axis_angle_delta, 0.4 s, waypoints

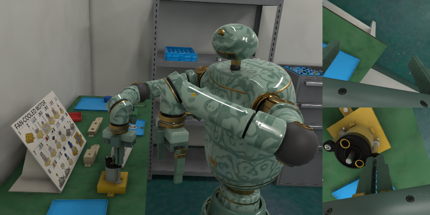R 548 -18 126, 0 -1 -100, -82 57 -1, 4. L 480 287 269, 0 0 -100, 0 100 0, 110. Base. Camera 749 907 672, -34 -88 -33, -94 34 5

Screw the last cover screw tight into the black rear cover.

right position: -0.2 0.1 0.0; rotation: 0.00 0.01 1.00 47.1; gripper: 1.2
left position: 0.0 0.0 0.0
base: 0.0 0.0 0.0
